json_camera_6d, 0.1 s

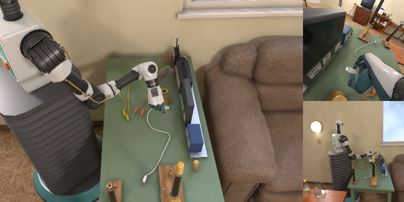R 62 40 1437, 28 62 73, 7 75 -66, 7, tips 18 32 106, 19 63 107, 6 45 62, -10 42 56, -22 42 51. Base. Camera 1922, 1 -65 -76
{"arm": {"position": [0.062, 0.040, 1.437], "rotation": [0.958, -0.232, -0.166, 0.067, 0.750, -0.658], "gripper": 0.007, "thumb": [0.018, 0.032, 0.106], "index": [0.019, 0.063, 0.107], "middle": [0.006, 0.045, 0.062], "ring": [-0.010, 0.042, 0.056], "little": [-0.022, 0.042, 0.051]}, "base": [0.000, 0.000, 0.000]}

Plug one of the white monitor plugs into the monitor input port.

{"arm": {"position": [0.087, 0.040, 1.437], "rotation": [0.959, -0.231, -0.166, 0.067, 0.750, -0.658], "gripper": 0.000, "thumb": [0.018, 0.039, 0.103], "index": [0.020, 0.056, 0.105], "middle": [0.007, 0.045, 0.063], "ring": [-0.011, 0.042, 0.057], "little": [-0.021, 0.042, 0.051]}, "base": [0.000, 0.000, 0.000]}
